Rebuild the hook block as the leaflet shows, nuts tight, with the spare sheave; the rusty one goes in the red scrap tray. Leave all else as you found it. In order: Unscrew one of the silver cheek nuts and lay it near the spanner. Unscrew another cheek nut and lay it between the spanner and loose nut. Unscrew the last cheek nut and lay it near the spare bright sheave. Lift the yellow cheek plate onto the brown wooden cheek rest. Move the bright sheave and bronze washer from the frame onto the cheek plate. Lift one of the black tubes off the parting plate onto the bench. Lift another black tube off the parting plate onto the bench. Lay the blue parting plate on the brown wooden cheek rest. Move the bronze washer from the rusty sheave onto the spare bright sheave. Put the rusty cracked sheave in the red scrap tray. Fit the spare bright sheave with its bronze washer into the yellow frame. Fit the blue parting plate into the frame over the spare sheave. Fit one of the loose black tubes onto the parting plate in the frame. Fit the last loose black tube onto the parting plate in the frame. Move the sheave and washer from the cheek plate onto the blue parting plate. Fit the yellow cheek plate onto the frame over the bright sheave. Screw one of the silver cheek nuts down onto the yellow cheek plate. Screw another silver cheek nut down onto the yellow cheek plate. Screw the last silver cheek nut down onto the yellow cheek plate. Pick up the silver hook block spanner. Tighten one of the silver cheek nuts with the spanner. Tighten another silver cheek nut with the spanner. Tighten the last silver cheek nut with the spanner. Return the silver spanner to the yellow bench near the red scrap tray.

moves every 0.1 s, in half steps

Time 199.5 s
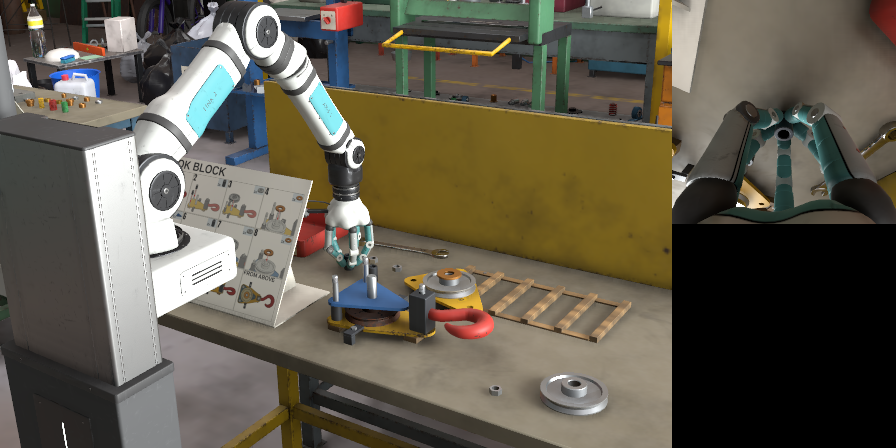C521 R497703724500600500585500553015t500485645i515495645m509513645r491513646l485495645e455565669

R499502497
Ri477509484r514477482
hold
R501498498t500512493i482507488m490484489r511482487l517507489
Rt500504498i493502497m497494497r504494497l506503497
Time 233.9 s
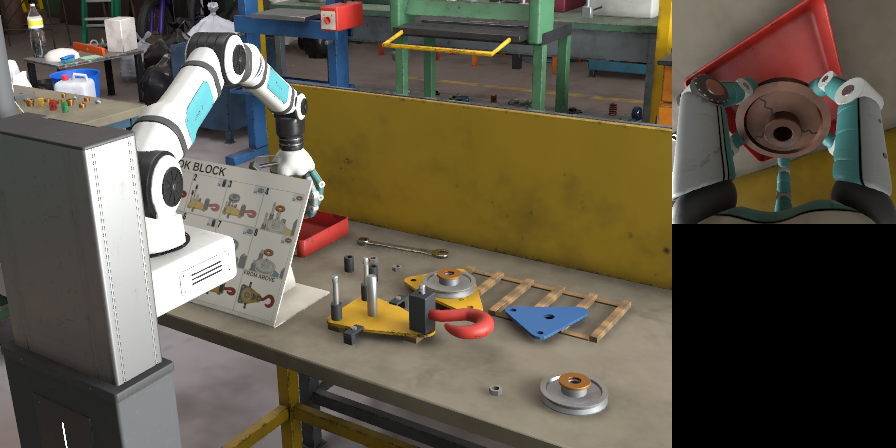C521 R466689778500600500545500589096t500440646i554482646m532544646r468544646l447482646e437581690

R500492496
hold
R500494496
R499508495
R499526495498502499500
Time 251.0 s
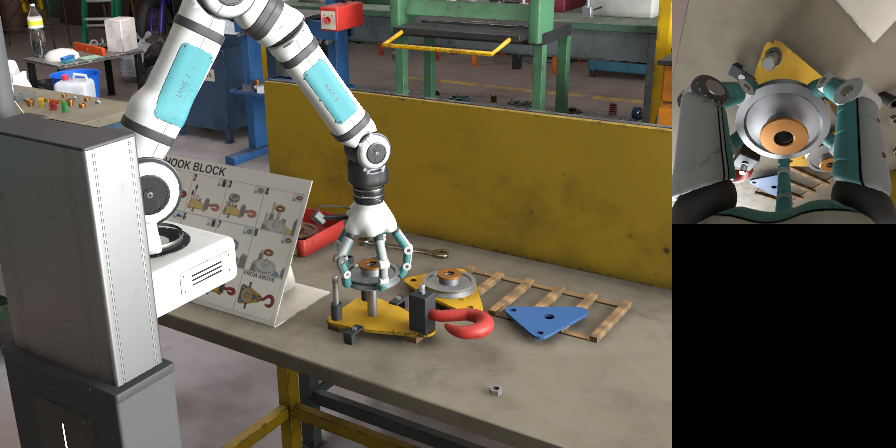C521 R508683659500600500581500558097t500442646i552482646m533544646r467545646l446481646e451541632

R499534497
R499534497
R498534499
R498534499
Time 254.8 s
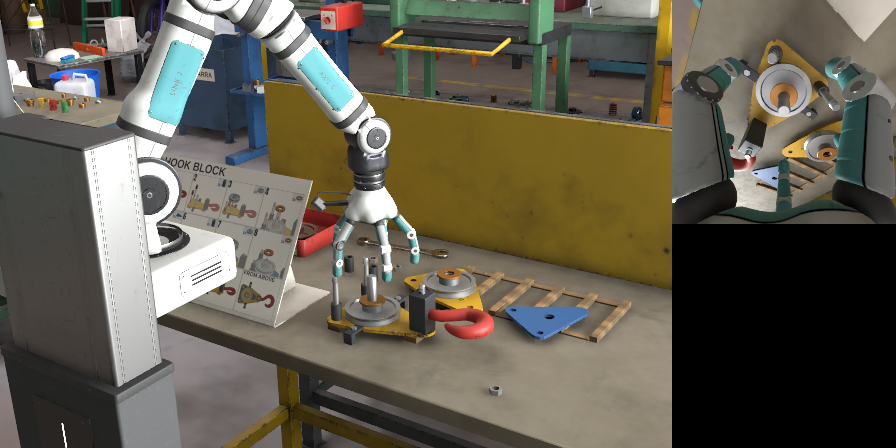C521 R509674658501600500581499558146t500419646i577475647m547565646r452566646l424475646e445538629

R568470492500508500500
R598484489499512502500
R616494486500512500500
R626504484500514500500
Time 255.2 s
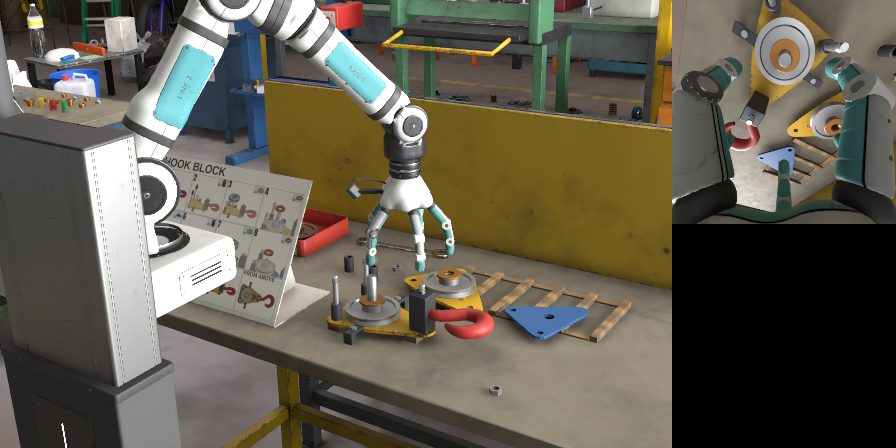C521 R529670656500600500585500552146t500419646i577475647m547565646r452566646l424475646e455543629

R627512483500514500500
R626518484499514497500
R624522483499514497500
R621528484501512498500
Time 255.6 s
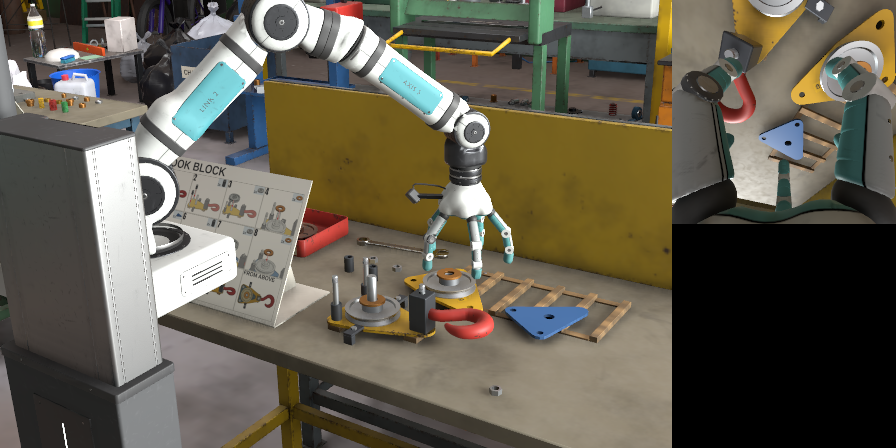C521 R556673653499600500590501543146t500419646i577475647m547565646r452566646l424475646e473557630

R620536486501512498500
R610542487499512497500
R600546488499512497500
R588554490499510497500
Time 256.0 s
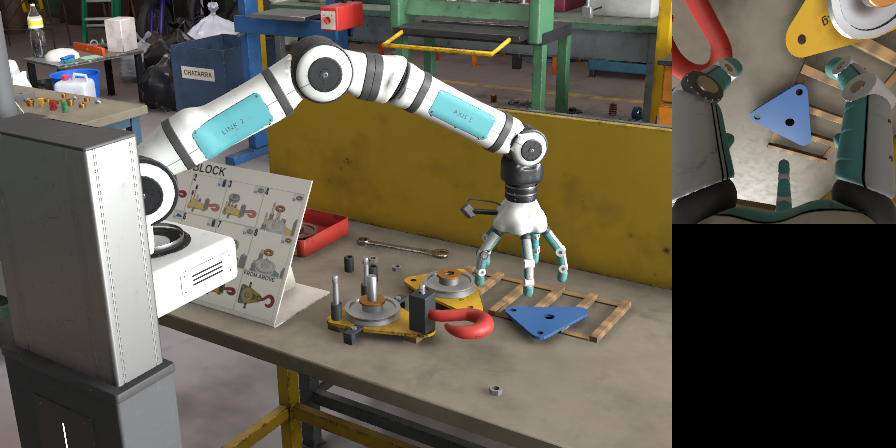C521 R581682650499600500594501534146t500419646i577475647m547565646r452566646l424475646e490579630

R572562492500508496500
R547558496
R523544497501502498500
R507524500
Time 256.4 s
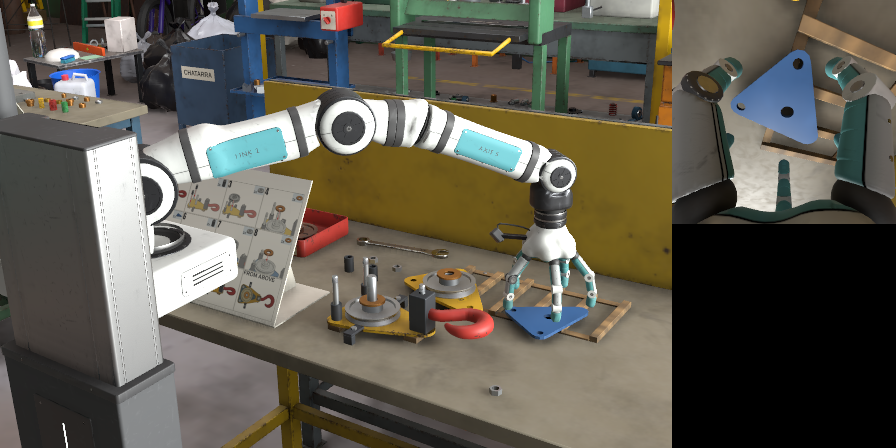C521 R592695649499600500595501531146t500419646i577475647m547565646r452566646l424475646e497600630

hold
hold
hold
R497498501
hold
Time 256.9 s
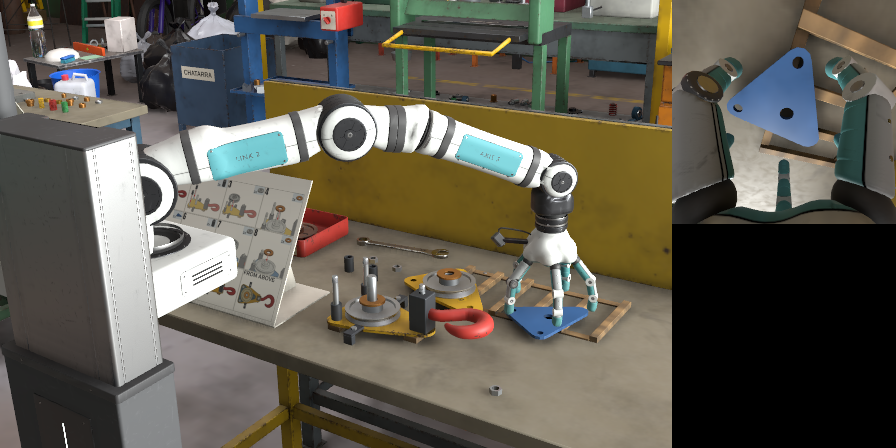C521 R593696649500600500595500531146t500419646i577475647m547565646r452566646l424475646e497601630

hold
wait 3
R496496500
hold
hold
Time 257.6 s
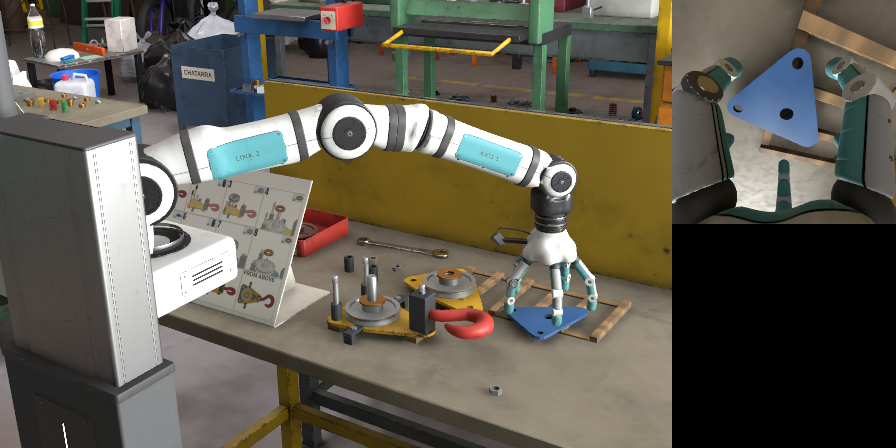C521 R592696649500600500595500531146t500419646i577475647m547565646r452566646l424475646e497601630

hold
R497512501
R496526500
R496530500
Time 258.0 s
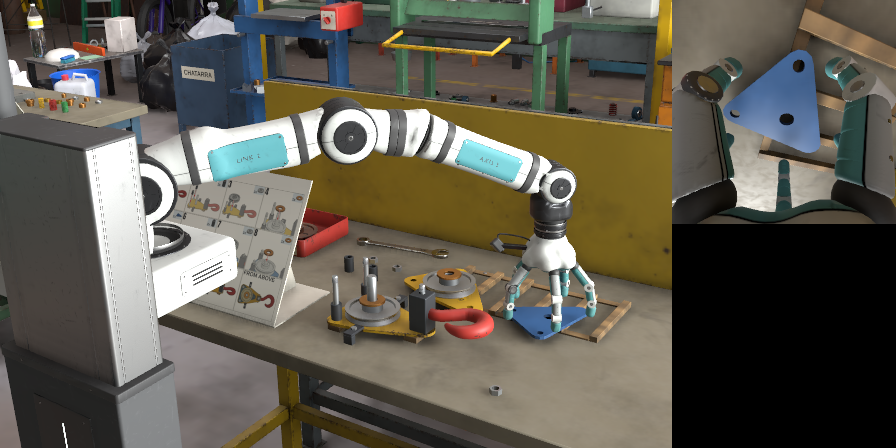C521 R592700649500600500595500531146t500419646i577475647m547565646r452566646l424475646e497603631

R497526501
R498520499
R498516499
hold
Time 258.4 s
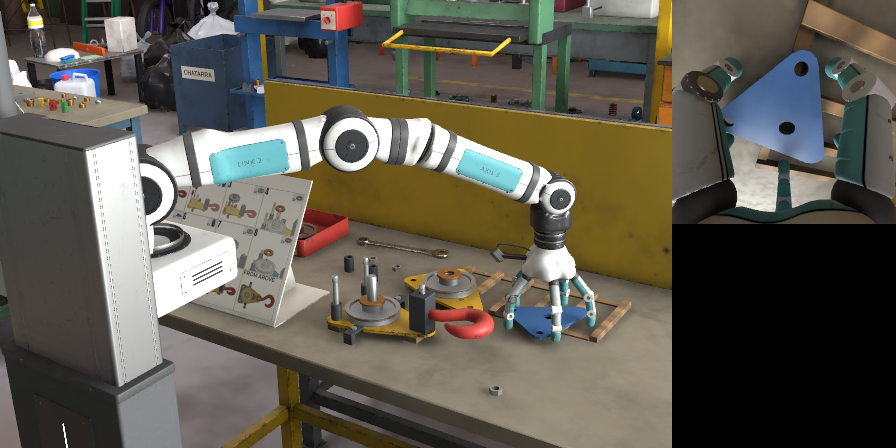C521 R592704649500600500595500531146t500419646i577475647m547565646r452566646l424475646e498606631

R497500501
hold
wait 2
Rt500505501i495502500m496494501r505494501l504501501
hold
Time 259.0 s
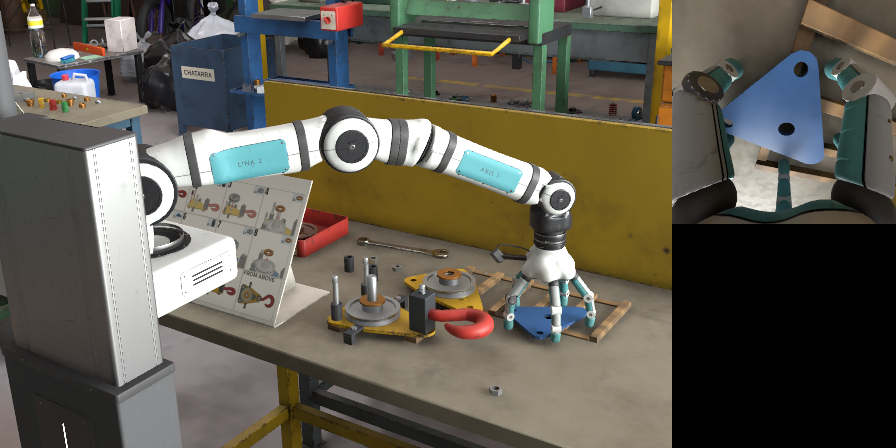C521 R592704649500600500595500531140t500421647i575476647m545563647r454563647l425476647e498607631

Rt500505500m496494500r504494500l504501500
Rm497496500r503495500
Rm498497500r503496500
hold
Rr501499500
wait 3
Rt500513501i491503501m492490501r507490501l510503501
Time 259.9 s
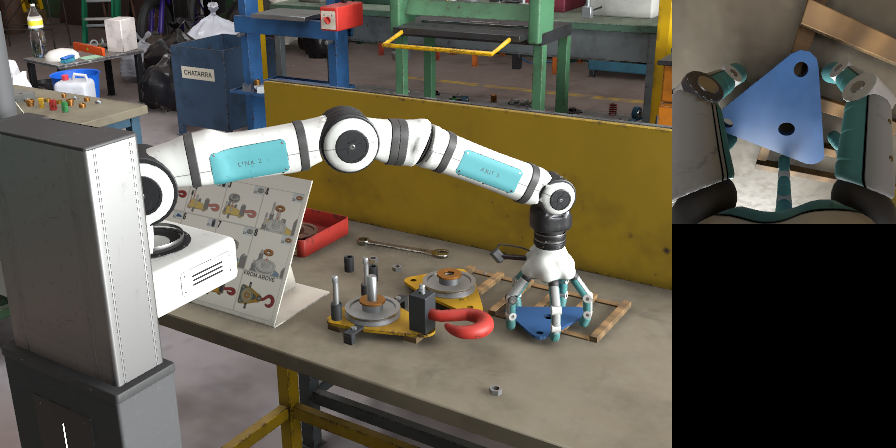C521 R592704649500600500595500531128t500425647i572477647m541557647r459556647l428477646e498607631

hold
Rt500512500i491503500m493491500r507491500l509503500
Rt500509499i493502500m496494499r505493499l510503500
Rt500511499i492502500m495493499r506492499l511503500
Rt500514499i493501500r506493499
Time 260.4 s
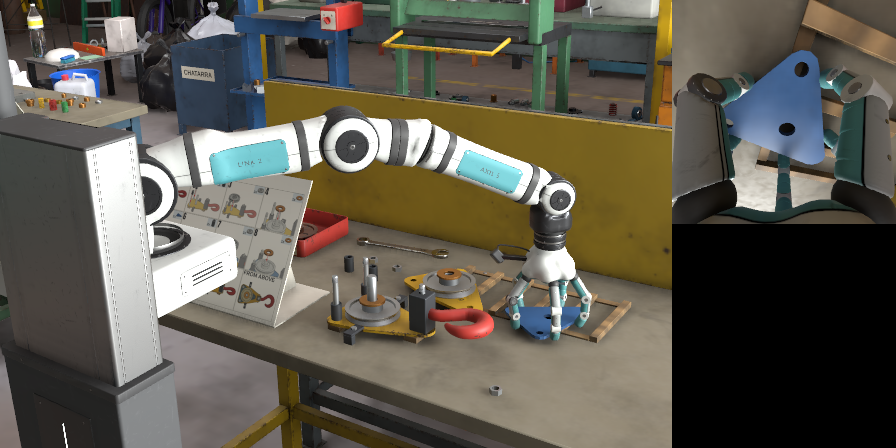C521 R592704649500600500595500531109t500435647i566480647m536549647r464549647l434480646e498607631

Rt500518498
Rt500522498i493500500l509501501
Rt500524497l509500500
hold
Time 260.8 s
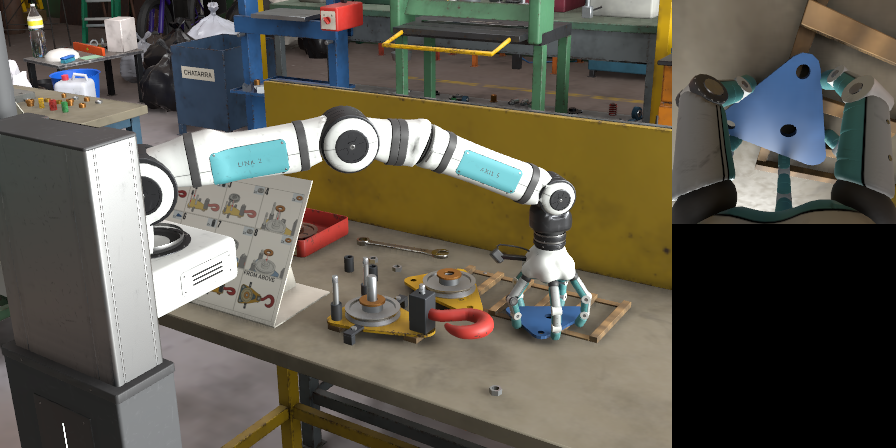C521 R592704649500600500595500531108t500439647i566481647m537550647r464550647l434482646e498607631

hold
hold
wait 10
R498478499
R495458501
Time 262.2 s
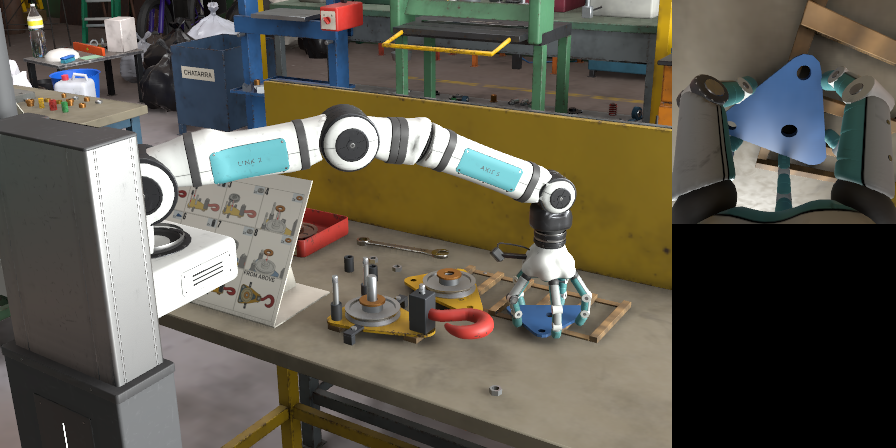C521 R592703649500600500595500531108t500440647i566482647m538551647r463550647l434483646e498606631

R483444509498506499500
R466440522500512500500
R442440538500518500500
R420442548500524500500
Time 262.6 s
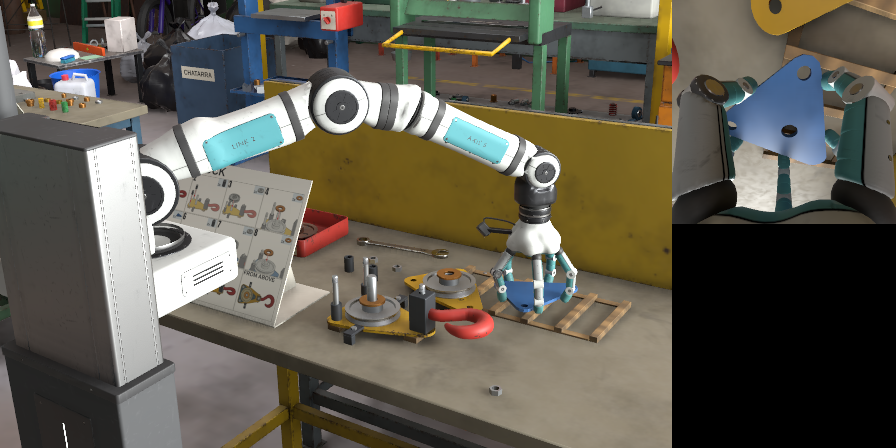C521 R584691655500600500598500521108t500440647i566482647m538551647r463550647l434483646e494590633

R402446551500530500500
R395450547500534500500
R390456539500536500500
R387460533500536500500
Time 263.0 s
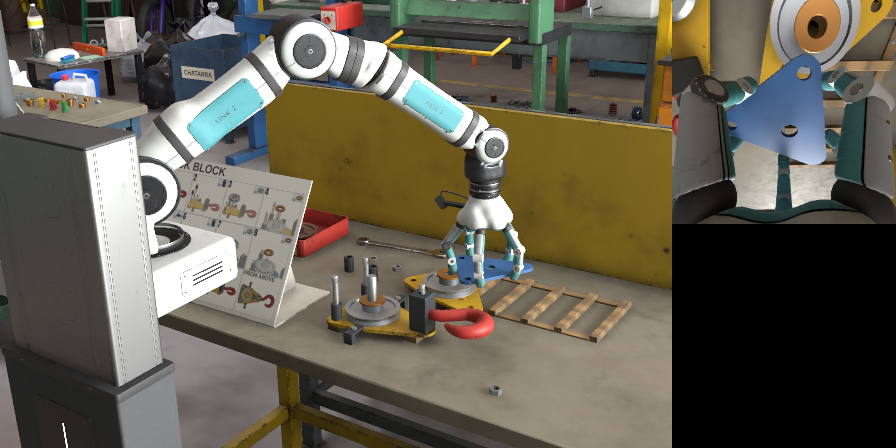C521 R561682665501600500600499495108t500440647i566482647m538551647r463550647l434483646e481567637

R385462524502536501500
R384466514501536503500
R381470503501536503500
R379474495500536500500
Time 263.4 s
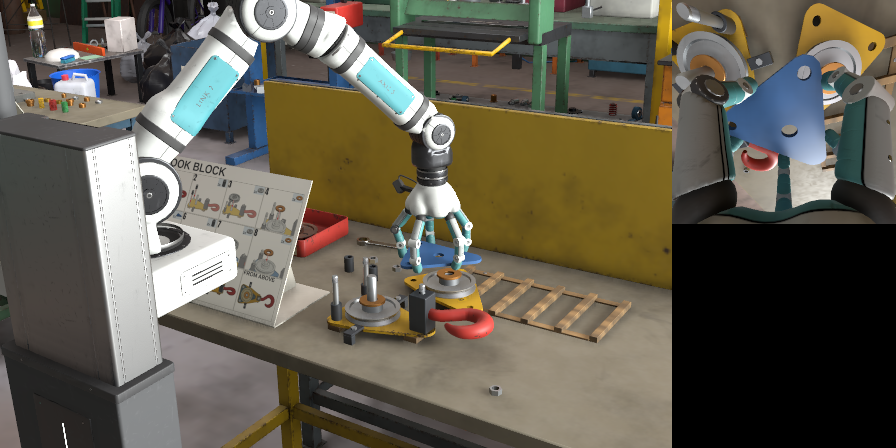C521 R536677667501600500595499468108t500440647i566482647m538551647r463550647l434483646e465551636

R379478484500536500500
R383484477501534503500
R397494473501530503500
R414502472499526502500
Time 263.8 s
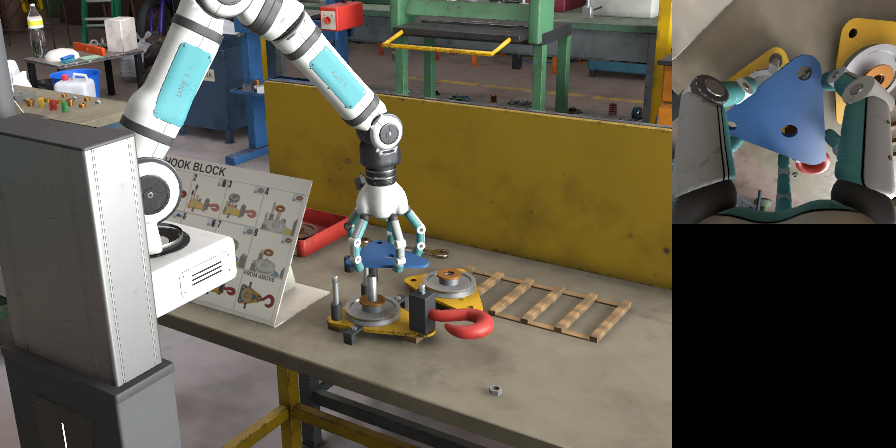C521 R515675663501600500586499448108t500440647i566482647m538551647r463550647l434483646e449540632

R442512477499518502500
R467516485
R485510493502502501500
R495500497500502500500
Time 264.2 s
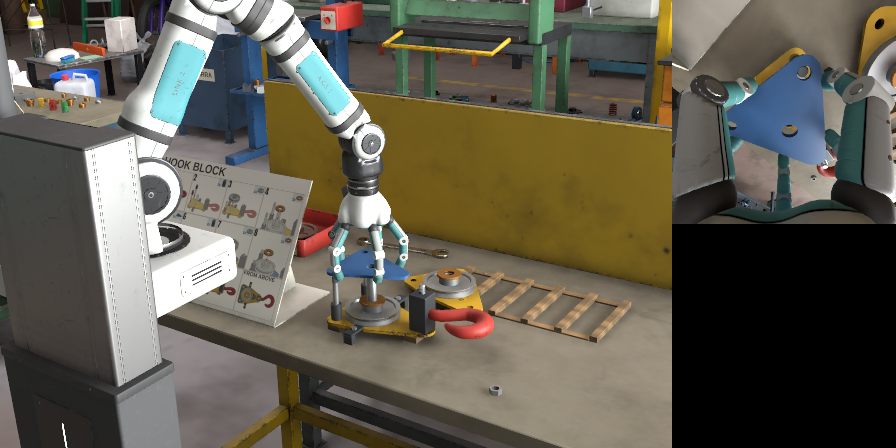C521 R506678660500600500581500441108t500440647i566482647m538551647r463550647l434483646e446539631

hold
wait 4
R499498497
hold
hold
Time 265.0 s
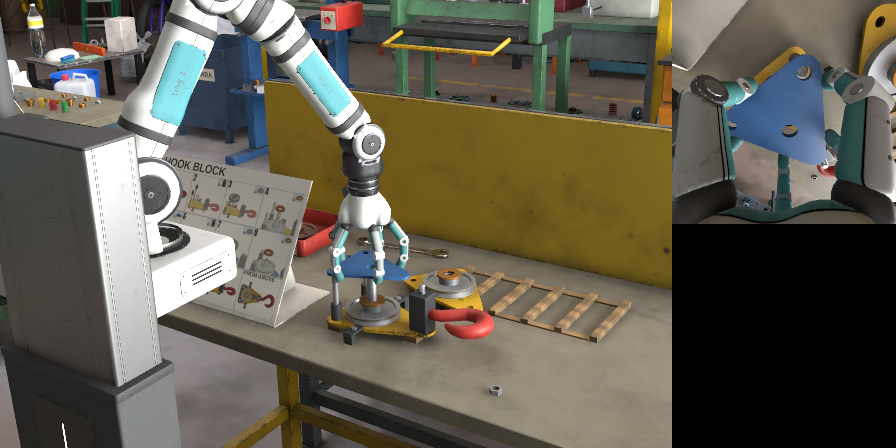C521 R506679660501600500581499441108t500440647i566482647m538551647r463550647l434483646e446539631

hold
R500496500
R498500499
R498504499502500501500
R498506499
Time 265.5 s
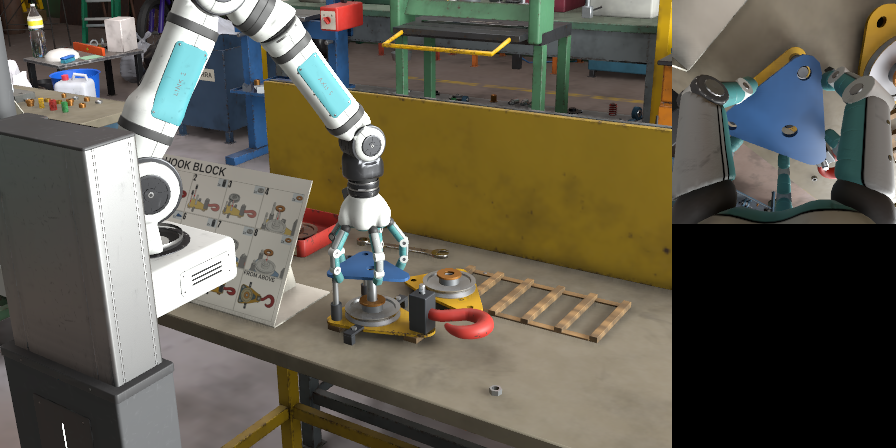C521 R506680660500600500581500441108t500440647i566482647m538551647r463550647l434483646e447539631

R499506497
R499506497
R498506499
R498504499
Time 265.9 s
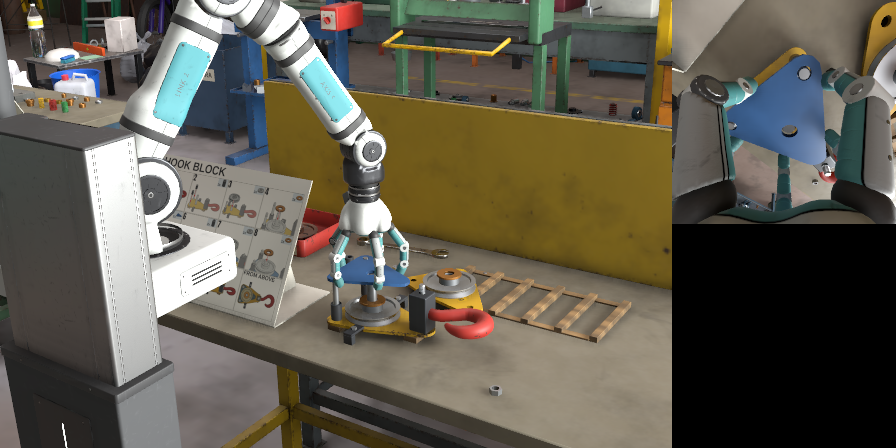C521 R506682660500600500581500441108t500440647i566482647m538551647r463550647l434483646e449540632

R498504499
R499506497
R499506497
R498504499
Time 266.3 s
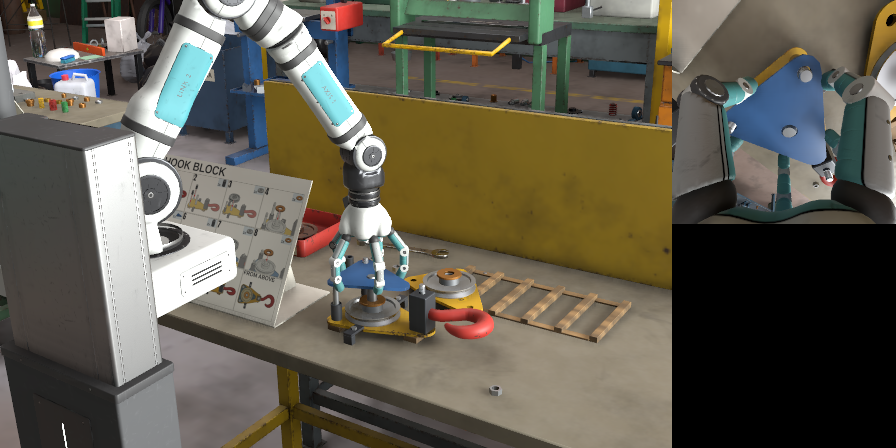C521 R506684660500600500581500441108t500440647i566482647m538551647r463550647l434483646e450541632

R498502499
hold
hold
hold
